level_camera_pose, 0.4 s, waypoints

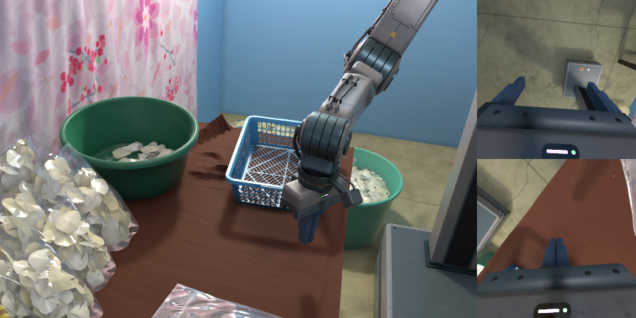R 156 657 767, -3 100 1, -81 -2 -58, 0. L 1035 323 753, 0 100 0, -98 0 22, 110. Camera 728, 3 55 84, 100 -5 0
R539664442497600501419498442000 L759581438500600500402500522110

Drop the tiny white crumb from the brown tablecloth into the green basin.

R510643463481598504420487441001
